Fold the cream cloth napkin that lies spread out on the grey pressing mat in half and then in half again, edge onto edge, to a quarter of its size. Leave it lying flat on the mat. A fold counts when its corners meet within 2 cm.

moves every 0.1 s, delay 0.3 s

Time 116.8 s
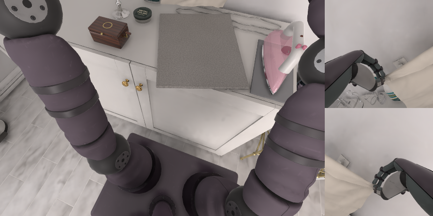C562 R575543435502584554502446584000t515536638i524548640m506547640r491536558l477535552e574547297 L508543437502584554498554416000t516463639i523452640m507453640r491464557l477464552e452531309

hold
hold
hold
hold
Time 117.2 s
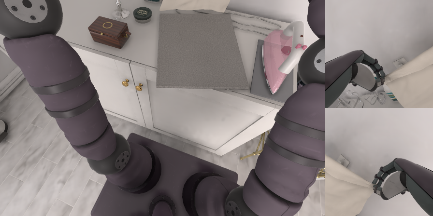C562 R575543435502584554502446584000t515536638i524548640m506547640r491536558l477535552e574547297 L508543437502584554498554416000t516463639i523452640m507453640r491464557l477464552e452531309

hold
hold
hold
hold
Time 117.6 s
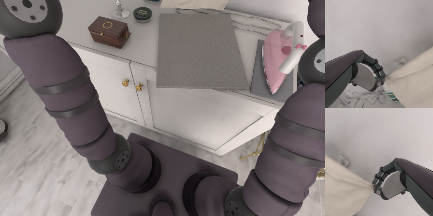C562 R575543435502584554502446584000t515536638i524548640m506547640r491536558l477535552e574547297 L508543437502584554498554416000t516463639i523452640m507453640r491464557l477464552e452531309

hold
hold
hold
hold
